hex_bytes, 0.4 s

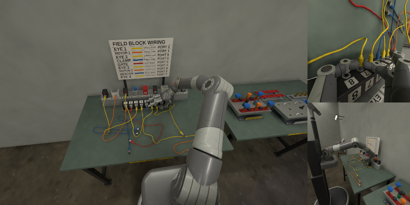R 33 779 672, -60 78 -17, -78 -62 -8, 6, tips 0 -10 158, 30 95 176, 0 20 161, -30 96 176. Base. Head -8 47. Camera 815, 0 73 68, 100 0 0

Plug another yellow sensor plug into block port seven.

800800800800800800E4980078781A8008077FF8008A28268008087F2800800800800800
